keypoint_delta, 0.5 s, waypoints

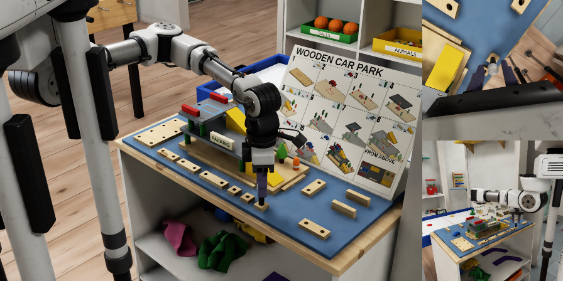R 89 683 991, 0 100 0, -3 0 -100, 38. Base. Camera 757, -2 49 87, 100 4 0

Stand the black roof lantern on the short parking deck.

R500500500500500494500500506
